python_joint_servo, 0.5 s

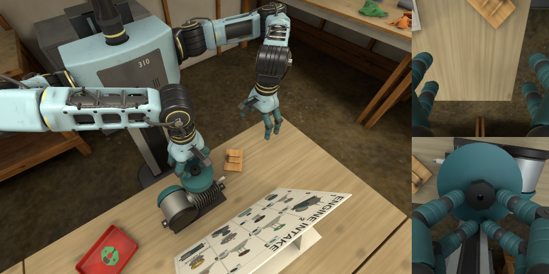R joints 126 13 -113 94 125 -75 152, 426 3 230, 0 0 -100, 13 -99 0, 31, tips 19 -24 131, 19 24 131, -19 9 127, -19 -10 127. L joints 105 68 -92 118 100 -97 50, 410 267 215, 0 0 -100, -100 0 0, 100, tips 19 58 131, 19 -58 131, -19 -58 131, -19 58 131. Torso joints 654. Base. Camera 706 -87 723, -54 28 -79, 54 84 -7
right.servo_j([2.191, 0.222, -1.980, 1.646, 2.175, -1.315, 2.654])
right.gripper.move(0.031)
right.move_thumb(0.019, -0.024, 0.131)
right.move_index(0.019, 0.024, 0.131)
right.move_middle(-0.019, 0.009, 0.127)
right.move_ring(-0.019, -0.010, 0.127)
left.servo_j([1.826, 1.189, -1.612, 2.060, 1.747, -1.699, 0.876])
left.gripper.move(0.100)
left.move_thumb(0.019, 0.058, 0.131)
left.move_index(0.019, -0.058, 0.131)
left.move_middle(-0.019, -0.058, 0.131)
left.move_ring(-0.019, 0.058, 0.131)
torso.move(0.654)
base.move(0.000, 0.000, 0.000)

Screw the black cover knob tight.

right.servo_j([2.071, 0.294, -1.863, 1.633, 2.041, -1.419, 1.622])
right.gripper.move(0.038)
right.move_thumb(0.019, -0.027, 0.131)
right.move_index(0.019, 0.027, 0.131)
right.move_middle(-0.019, 0.026, 0.131)
right.move_ring(-0.019, -0.025, 0.131)
left.servo_j([1.826, 1.189, -1.612, 2.058, 1.748, -1.699, 0.875])
left.move_thumb(0.019, 0.059, 0.131)
left.move_index(0.019, -0.059, 0.131)
left.move_middle(-0.019, -0.059, 0.131)
left.move_ring(-0.019, 0.059, 0.131)
